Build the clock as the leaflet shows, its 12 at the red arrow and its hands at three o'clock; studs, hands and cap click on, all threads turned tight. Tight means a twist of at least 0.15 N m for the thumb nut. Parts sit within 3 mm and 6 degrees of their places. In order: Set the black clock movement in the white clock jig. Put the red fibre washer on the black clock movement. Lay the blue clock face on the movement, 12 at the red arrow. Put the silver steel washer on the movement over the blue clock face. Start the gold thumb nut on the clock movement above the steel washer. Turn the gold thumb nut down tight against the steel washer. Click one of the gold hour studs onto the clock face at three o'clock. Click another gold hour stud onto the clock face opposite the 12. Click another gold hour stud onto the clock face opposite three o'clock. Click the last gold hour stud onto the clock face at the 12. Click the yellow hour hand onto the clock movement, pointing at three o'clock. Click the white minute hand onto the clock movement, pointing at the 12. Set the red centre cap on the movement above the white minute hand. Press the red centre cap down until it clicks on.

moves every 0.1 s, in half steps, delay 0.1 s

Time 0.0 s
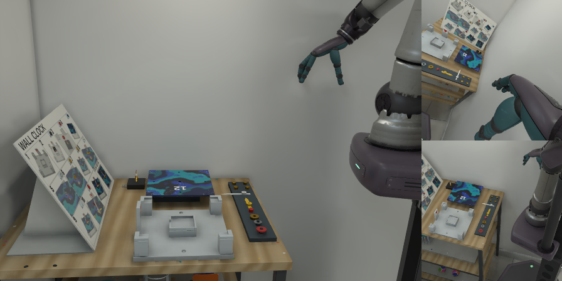C517 R590534549500600500401500516096t515488623i521606624m504606625r487607622l472604602e627452467

hold
B501502505
B503509519
B505518538
B506525553
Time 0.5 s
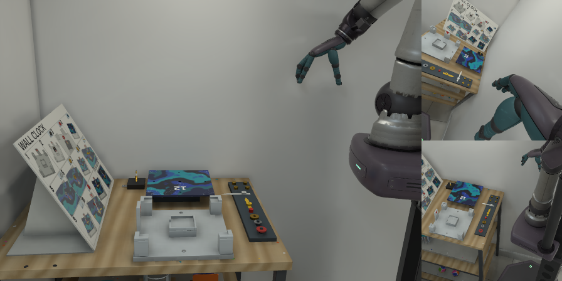C517 R587534546500600500401500512096t515488623i521606624m504606625r487607622l472604602e627452466

B507528561
B507529563
B507526557
B505520544
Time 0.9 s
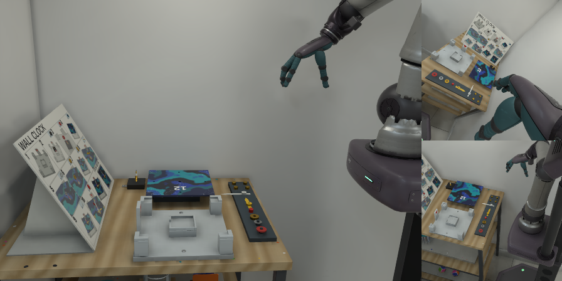C517 R571534524500600500400500495096t515488623i521606624m504606625r487607622l472604602e625452453

B503512527
hold
hold
hold
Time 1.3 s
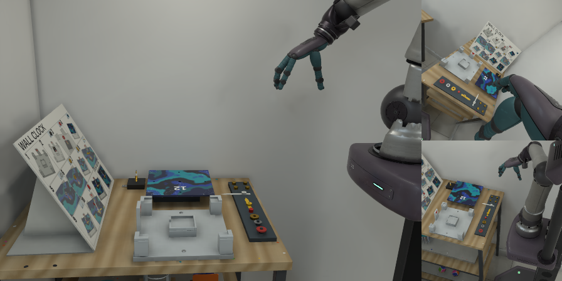C517 R566534515500600500401500488096t515488623i521606624m504606625r487607622l472604602e625452447

hold
hold
hold
Ri499500500m500496500
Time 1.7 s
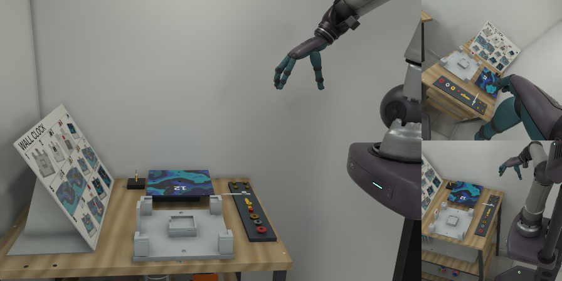C517 R567534516500600500401500488096t515488623i521606624m504606625r487607622l472604602e625452447

Ri497500500m500476497r500484501l500495502
Ri496500500m501449480r500456492l502471507
Ri495500500m502445456r502438465l506442491
Rm502465456r503452448l507441463
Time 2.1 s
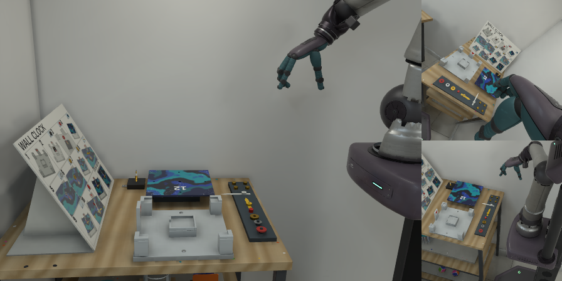C517 R567534516500600500401500488083t515488623i518605624m505567615r487575619l473586608e625452447

Rm501487473r503478457l505466455
Rr501496479l501493468
Rm500499495l500501487
Rr500500496l500500494
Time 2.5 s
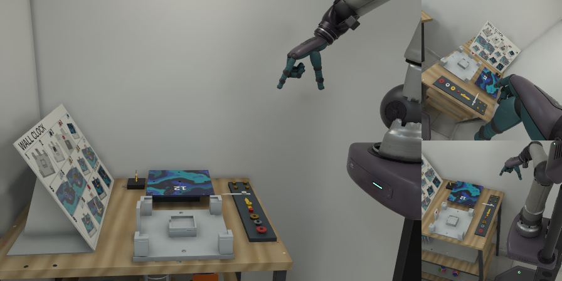C517 R567534516500600500401500488072t515488623i515605624m506544578r490540570l478539564e625452447

hold
hold
hold
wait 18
R448500512500512500500t500506502i500488502
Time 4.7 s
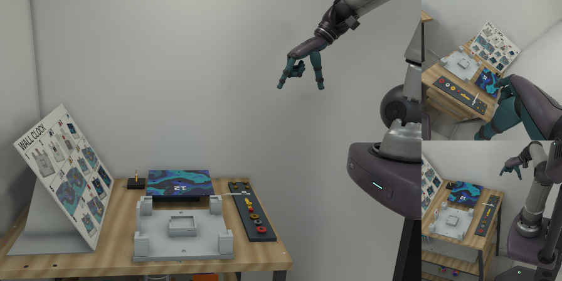C517 R567534516500600500401500488072t515488623i515605624m506544575r490540567l478539559e625452447

R395500522500522500500t500512502i500483502
R351500531500530500500t500511501i500484501
R335500533500534500500t500511500i500489500
R331500532500536502500t500509500i500489500
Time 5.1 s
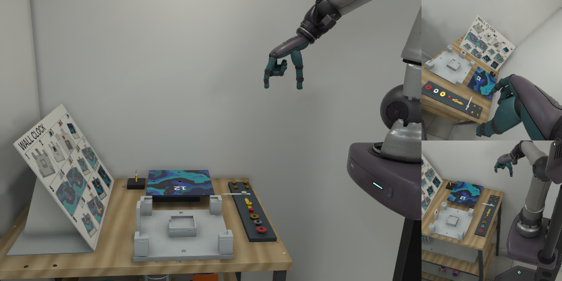C517 R551534519501600500400501499052t515499625i515588626m506544575r490540567l478539559e622451452

R331500532502536502500t500510500i500488500
R331498532502536502500t500511500i500489500
R331498532502536502500t500509500i500488500
R331498532502536502500t500509500i500488500
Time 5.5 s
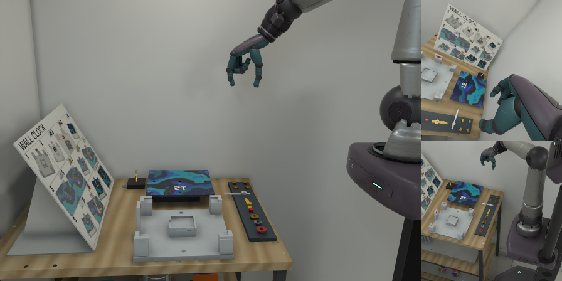C517 R524534525501600500402501519033t515511625i515575626m506544574r490540567l478539559e612450464

R331498532502536502500t500509500i500494500
R331498532502536502500t500510500i500495500
R331500532502536502500t500511500
R331500532502536502500t500505499i501492498m500500499r500500499
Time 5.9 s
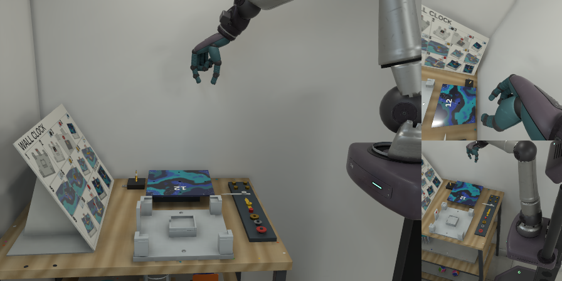C517 R500534529501600499407501536020t515520625i515566626m506544574r490540567l478539559e594454474

R333502533502536502500t501519494i503480493m500500497r500500497l501501498
R337508531502536502500t500503500i500501500m500499500r499500500l501500500
R346520528502534502500m500500501r500500501
R373548523502528502500i498512503
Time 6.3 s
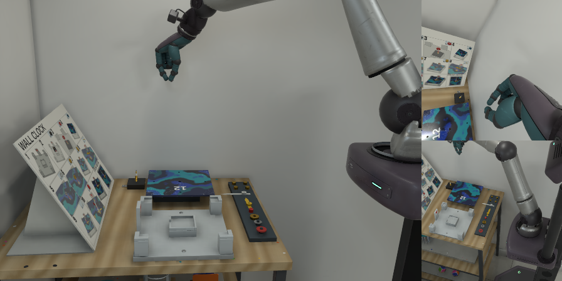C517 R473535535501600499416501554000t516535622i517553622m506544573r490540565l479539558e571464478

R404576517502522502500l500500501
R435600512502514500500
R454610509502510500500
R469616505502508500500
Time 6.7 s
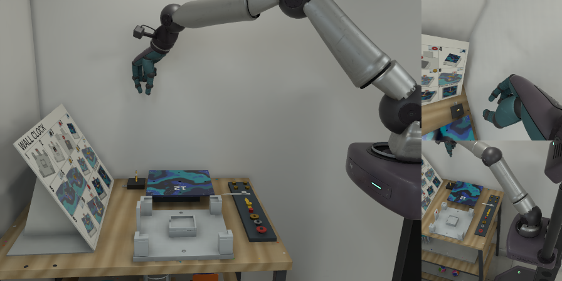C517 R453547538500600500424501565010t515529625i516564625m506544574r490540566l479539560e553479479

R477618504
R483618503500504502500
R490618502
R491620503500502502500
